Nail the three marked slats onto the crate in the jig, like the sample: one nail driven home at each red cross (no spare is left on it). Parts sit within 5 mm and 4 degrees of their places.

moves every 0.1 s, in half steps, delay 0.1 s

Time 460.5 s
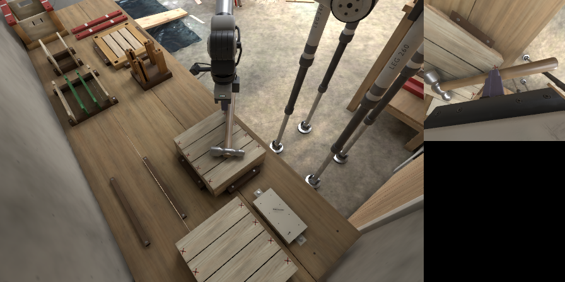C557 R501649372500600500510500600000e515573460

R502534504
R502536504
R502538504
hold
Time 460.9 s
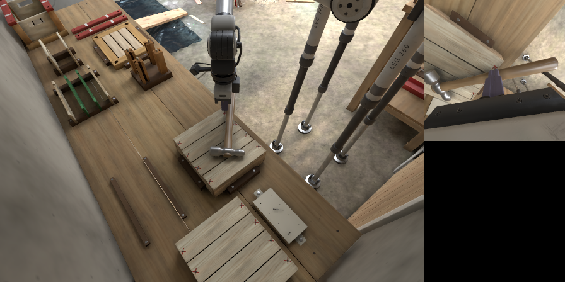C557 R501649372500600500509500600000e516573460

hold
hold
hold
hold
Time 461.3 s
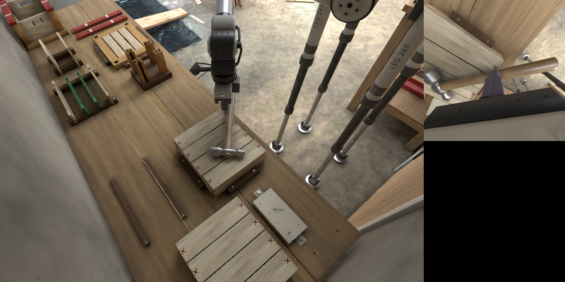C557 R501649373500600500509500600000e515573461

hold
hold
hold
hold
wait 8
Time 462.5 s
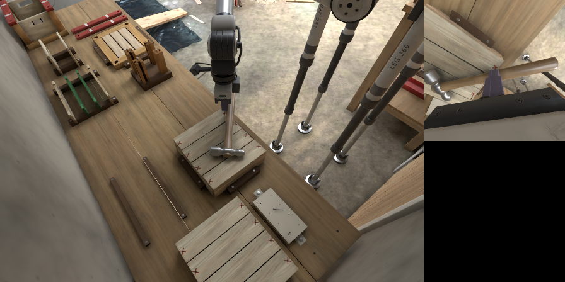C557 R501649373500600500509500600000e515573461

hold
hold
hold
hold
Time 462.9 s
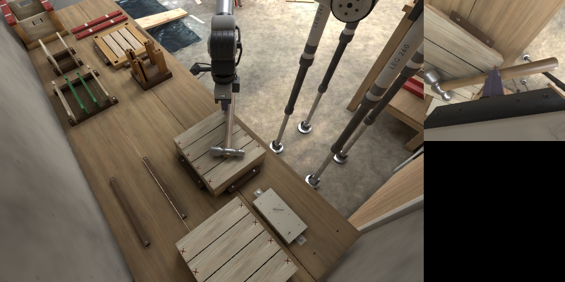C557 R501649373500600500509500600000e516573460

hold
hold
hold
hold
hold
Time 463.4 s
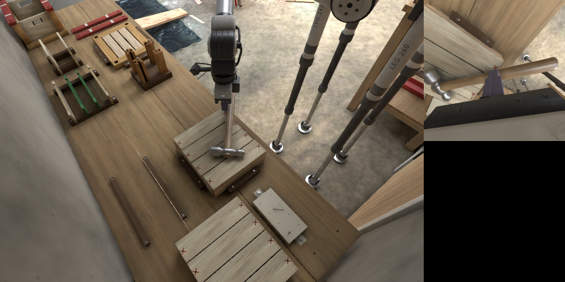C557 R501649373500600500509500600000e516573460

hold
hold
hold
hold
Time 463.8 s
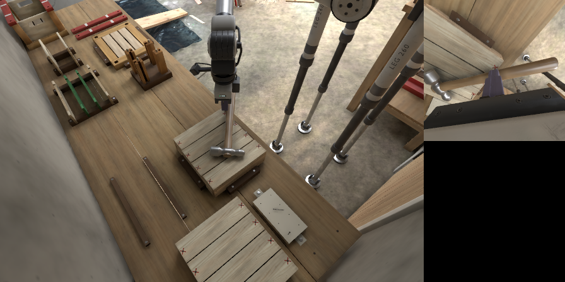C557 R501649373500600500509500600000e516573460

hold
hold
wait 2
R500526503
R500516503501500498500
